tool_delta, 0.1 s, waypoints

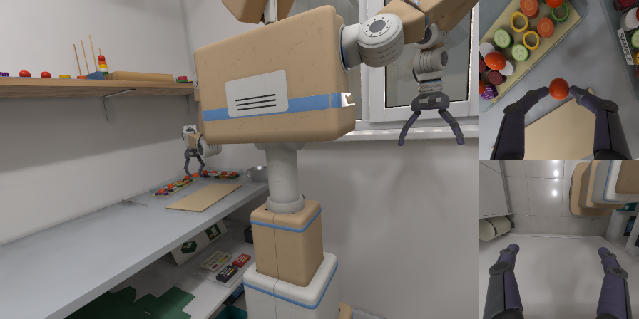R 570 154 780, 0 100 0, -82 0 58, 126, tips 0 -74 146, 0 74 147. L -283 303 1361, -6 99 10, 87 0 49, 31, tips 0 24 146, 0 -24 146. Base. Camera 381, -2 18 98, 99 12 0

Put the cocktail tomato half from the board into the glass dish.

R500500500500500500500 L555468507501502495485t500496499i500506499 B499500500
